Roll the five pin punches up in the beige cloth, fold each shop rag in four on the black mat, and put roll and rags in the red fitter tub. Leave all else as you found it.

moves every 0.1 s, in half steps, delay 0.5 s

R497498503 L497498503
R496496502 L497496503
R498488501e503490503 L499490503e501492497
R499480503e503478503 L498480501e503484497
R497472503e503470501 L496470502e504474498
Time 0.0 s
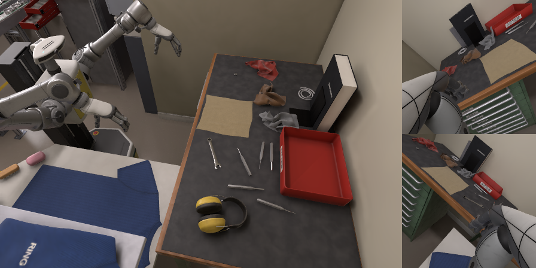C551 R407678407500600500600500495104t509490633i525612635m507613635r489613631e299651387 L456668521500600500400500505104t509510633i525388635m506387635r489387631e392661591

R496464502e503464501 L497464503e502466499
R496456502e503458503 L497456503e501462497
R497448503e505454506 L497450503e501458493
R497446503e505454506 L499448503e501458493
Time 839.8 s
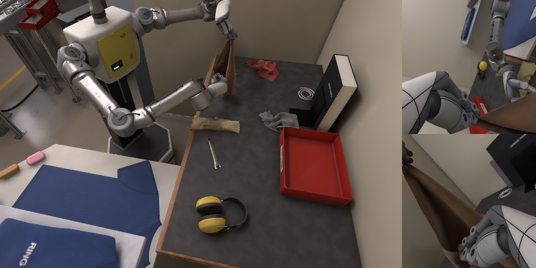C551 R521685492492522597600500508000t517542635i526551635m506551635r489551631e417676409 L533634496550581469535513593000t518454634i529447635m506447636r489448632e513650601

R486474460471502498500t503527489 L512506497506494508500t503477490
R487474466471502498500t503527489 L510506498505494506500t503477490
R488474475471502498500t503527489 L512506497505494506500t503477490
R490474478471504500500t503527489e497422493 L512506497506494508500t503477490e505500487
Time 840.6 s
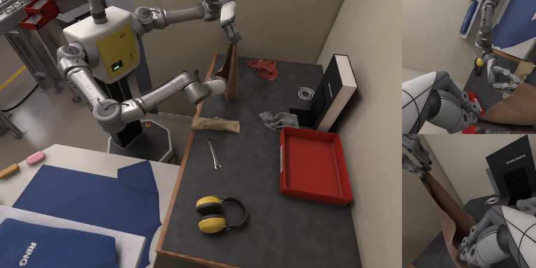C551 R518678478497554584600500504000t517543635i526552635m506551635r489551631e412651399 L539637495543588479527510596000t518454634i529447635m506447636r489448632e514648597

R481476517472512502500t503526489 L510508498506494508500t503477490
R479476521473514504500t503526489e506436523 L512508497506494508500t503477490
R477474526475514503500t503526489e504444523 L512508497506494508500t503477490
R474474530475516503500t503525489e509454524 L512508497505494506500t503477490
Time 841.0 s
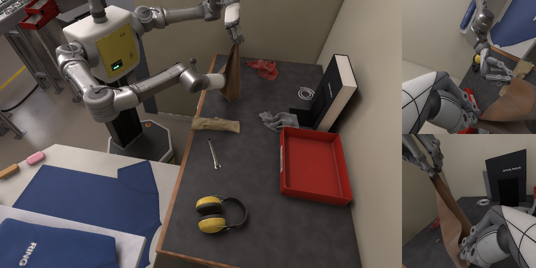C551 R517674475500568573600500500000t517544635i526552635m506551635r489551631e411633399 L542639495539591484523507597000t518454634i529447635m506447636r489448632e515647594

R472476530475516503500t503525489e513454529 L510506498505494506500t503477490
R473476532477518504500t503525489 L510508498504496509500t503477490
R473476532480520505500t503525489 L510508498504496509500t503477490
R474478534480520505500t503525489 L510508498503496507500t503477490
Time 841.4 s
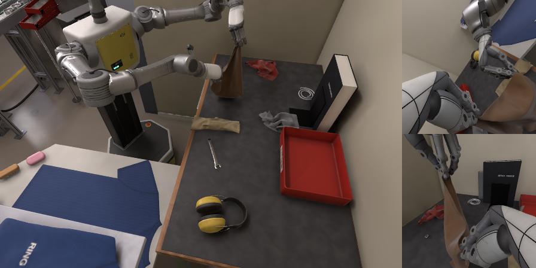C551 R513669479506583556599501489000t517544635i526552635m506551635r489551631e411619403 L545642495533594490518504598000t518454634i528447635m506447636r489448632e515646591

R477478532480520505500t503526489 L508508498503496507500t503477490
R479478531481522506500t503525489 L508506498503494507500t503477490
R482480528484524507500t503525490 L506506499503494507500t503477490
R484480527486524508500t503525490 L506506499502496510500t503477490
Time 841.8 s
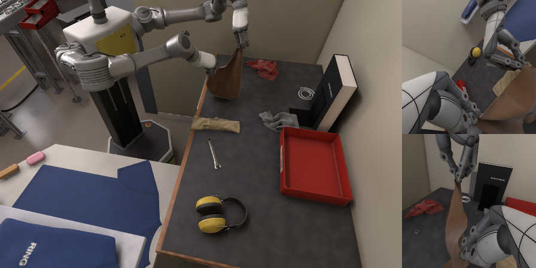C551 R508665485510591539597500475000t517544635i526552635m506551635r489551631e414609409 L548644495527596495514502599000t518454634i528448635m506447636r489448632e516646588

R486480526486524508500t503525490e519456566 L506506499502496510500t503477490
R486482526489524509500t503525489e518458569 L507506501502496508500t503477490
R488482527489526509500t503524489 L507506501502496508500t503477490
R491482528489526509500t503524489 L507506501500496509500t503477490
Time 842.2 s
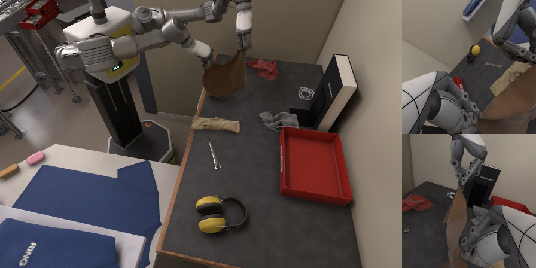C551 R505661491512596526592499461000t518545635i526552635m506550635r489551631e418598420 L550646495522598497511500599000t518454634i528448635m506447636r489448632e516645586

R493482527491526509500t503524489 L507506501500496509500t503477490
R490482527493526508500t503524490 L505504502500496509500t503477490
R490482527491526509500t503524490 L503504503500496509500t503477490
R491482528491526509500t503524490 L503504501500496509500t503477490
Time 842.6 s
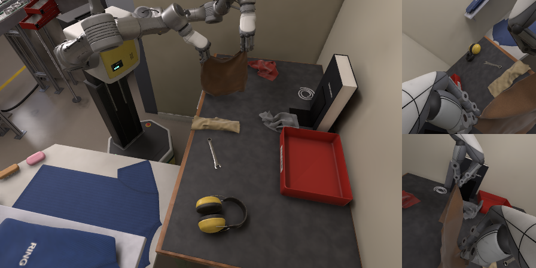C551 R503657496510598516583501445000t518545635i526552635m506551635r489551631e421589435 L552648495514599499508499600000t518454634i528448635m506447636r489448632e517645584

R493484527492522506500t503524490 L503504503501496506500t503477490
R495488522494518505500t503524490 L503502501501498506500t503477490
R495492513494514505500t503524490 L500500500500498504500t503476490
R495494509495510504500t503524490 L500500500501498502500t503476490
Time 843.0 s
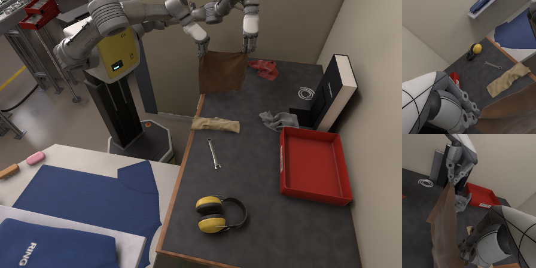C551 R501653502505600507569502427000t518545635i526552635m506550635r489551631e425584449 L554649496506600500505500600000t518455634i528448635m506447636r489448632e517646583

Rt503524490 Lt503476490
R495496502t503524490 Lt503476490
R496498500500500500500t503524490 L496496500500500500500t503476490
Rt503524490 Lt503476490
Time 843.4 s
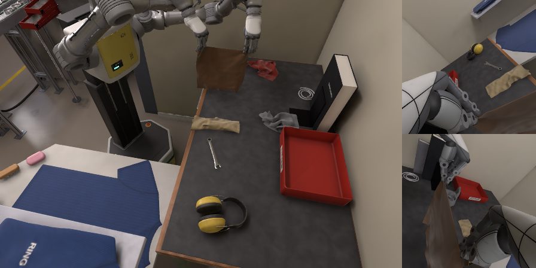C551 R501651507501600502558501419000t518546635i526552635m506550635r489551631e427582460 L555651496501600500503500600000t518455634i528448635m506447636r489448632e517646582

Rt503524490 L497498499t503476490
Rt503524490 Lt503476490
Rt503524490 Lt503476490
Rt503524490 Lt503476490
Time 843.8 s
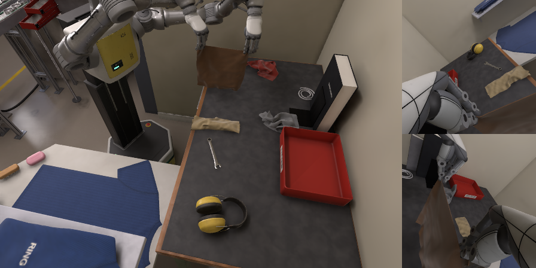C551 R500651507500600500555500417000t518546635i527553635m506550635r489551631e427582462 L555651496500600500503500600000t518455635i528448635m506447636r489448632e517646582

Rt503524490 Lt503476490
Rt503524490 Lt503476490
Rt503524490 Lt503476490
Rt503524490 Lt503476490
